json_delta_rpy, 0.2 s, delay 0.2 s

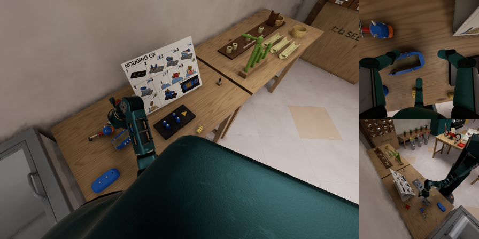R 453 -284 90, 15 -14 -98, -88 -47 -6, 91, tips 0 -54 153, 46 27 152, -47 27 152. Base. Head -64 58. Camera 60 -62 747, 23 -47 -85, -90 -44 0

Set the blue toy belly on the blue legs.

{"arm": {"position": {"x": 6.8, "y": 13.1, "z": 0.4}, "rotation": {"roll": 3.7, "pitch": 5.0, "yaw": 4.4}}}
